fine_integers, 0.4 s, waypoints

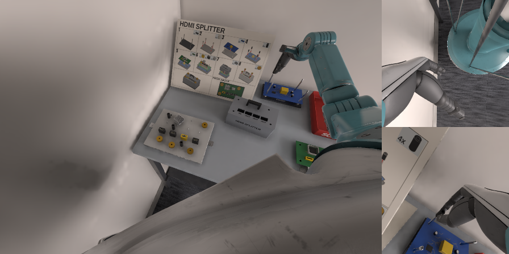R 489 -661 969, 14 10 -99, 71 -71 2, 2, tips 16 34 125, 16 58 126, 6 44 66. L -22 256 596, -71 0 -70, -70 3 71, 96, tips 15 12 123, 21 -106 124, 4 -106 125. Base. Head -26 57. Camera 106 -30 1430, 49 -23 -84, -43 -90 0
48943,-66145,96905,-28525,-11812,-2587,186,1583,3444,12452,1603,5841,12601,636,4420,6600,-2221,25650,59563,17280,-17755,-7189,9600,1513,1197,12310,2121,-10568,12423,408,-10622,12529,0,0,0,-4453,10012

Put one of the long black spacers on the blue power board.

48941,-66167,95824,-28524,-11809,-2571,0,1648,3942,12332,1676,5318,12459,634,4421,6616,-2218,25655,59562,17279,-17755,-7190,9600,1512,1196,12310,2121,-10564,12425,408,-10618,12530,-12,14,0,-4427,10012
